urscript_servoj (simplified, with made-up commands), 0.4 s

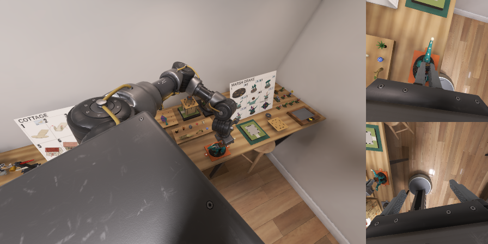R joints 131 33 -122 104 -75 31 156, 513 -280 449, 0 0 -100, 0 -100 0, 110. L joints 73 31 -101 109 -62 -38 -38, 508 169 127, 36 -11 -93, -32 -95 -1, 10. Torso joints 921. Base. Head 50 53. Camera 98 57 759, 39 47 -80, 77 -64 0
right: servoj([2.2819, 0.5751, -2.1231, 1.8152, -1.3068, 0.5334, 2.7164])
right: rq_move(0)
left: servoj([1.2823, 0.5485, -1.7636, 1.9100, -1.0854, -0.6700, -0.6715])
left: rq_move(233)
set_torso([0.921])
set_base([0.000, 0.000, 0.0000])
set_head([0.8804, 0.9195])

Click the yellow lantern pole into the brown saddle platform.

right: servoj([2.2811, 0.5755, -2.1231, 1.8160, -1.3062, 0.5325, 2.7171])
left: servoj([1.2837, 0.5486, -1.7630, 1.9114, -1.0874, -0.6692, -0.6696])
left: rq_move(186)
set_base([0.000, 0.000, 0.0005])
